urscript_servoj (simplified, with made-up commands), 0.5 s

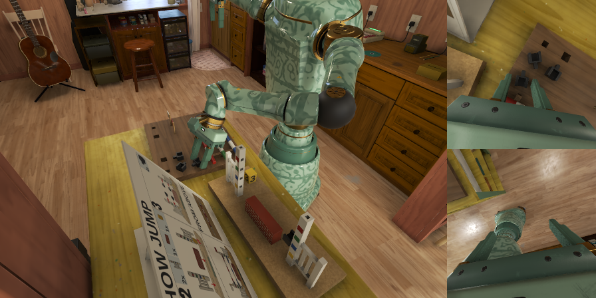R joints 125 58 -75 128 -110 140 -157, 337 -237 286, 0 0 -100, 0 -100 0, 110. L joints 89 55 -89 104 84 -91 102, 573 310 36, 40 15 -91, 36 -93 0, 41. Torso joints 272. Base. Camera 675 860 559, -24 -72 -65, -95 32 -1
right: servoj([2.1770, 1.0138, -1.3041, 2.2254, -1.9251, 2.4468, -2.7415])
right: rq_move(0)
left: servoj([1.5496, 0.9551, -1.5483, 1.8217, 1.4701, -1.5894, 1.7850])
left: rq_move(160)
set_torso([0.272])
set_base([0.000, 0.000, 0.0000])

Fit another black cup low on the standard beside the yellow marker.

left: servoj([1.5557, 0.9573, -1.5477, 1.8289, 1.4707, -1.6002, 1.7915])
left: rq_move(252)
set_base([0.000, 0.000, -0.0001])
